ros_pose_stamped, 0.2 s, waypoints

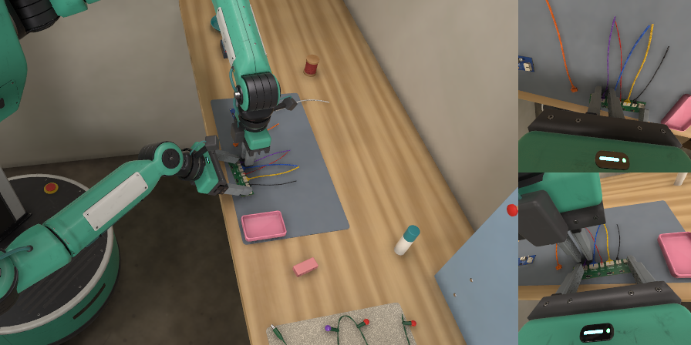R 613 293 16, 52 66 -53, 79 -62 0, 85. L 602 345 20, -1 -1 -100, 79 -62 0, 13. Camera 922 -278 870, -25 56 -79, 84 53 10
right_pose: {position: {x: 0.6128, y: 0.2926, z: 0.0160}, orientation: {x: -0.788, y: -0.383, z: -0.434, w: 0.211}}
right_gripper: {position: 0.0848}
left_pose: {position: {x: 0.6020, y: 0.3448, z: 0.0203}, orientation: {x: 0.899, y: 0.438, z: -0.009, w: 0.002}}
left_gripper: {position: 0.0131}

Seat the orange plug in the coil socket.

right_pose: {position: {x: 0.6138, y: 0.2921, z: 0.0069}, orientation: {x: -0.793, y: -0.382, z: -0.427, w: 0.207}}
left_pose: {position: {x: 0.6035, y: 0.3470, z: 0.0251}, orientation: {x: 0.899, y: 0.439, z: -0.009, w: 0.002}}
left_gripper: {position: 0.0221}
